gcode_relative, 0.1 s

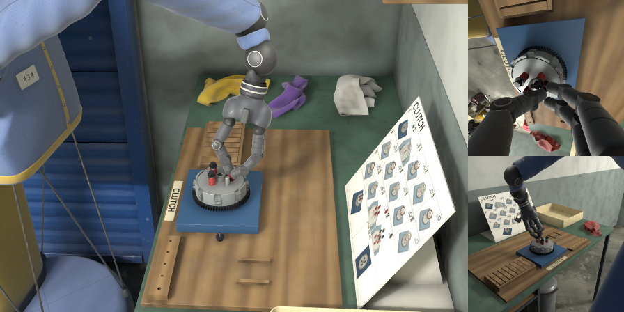R 689 -97 921, -17 -35 -92, 98 4 -20, 0, tips 0 -10 175, 15 10 177, -15 7 177. Base. Camera 1049 -1318 1805, -23 80 -56, 96 26 -3

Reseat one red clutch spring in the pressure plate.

G4 P0
